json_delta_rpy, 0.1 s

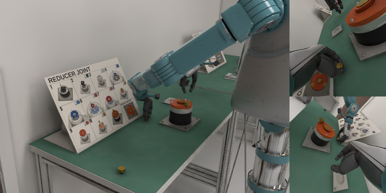R 491 -80 104, 0 0 -100, 25 97 0, 10, tips 16 29 124, 15 65 126, 7 43 74. L 526 166 21, 0 0 -100, -54 84 0, 17, tips 15 -30 124, 24 -62 125, 6 -62 125. Base. Camera -364 1022 589, 68 -64 -36, -68 -73 3

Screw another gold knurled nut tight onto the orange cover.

{"left": {"position": {"x": -0.1, "y": 0.1, "z": 5.2}, "grip": 0.02}}
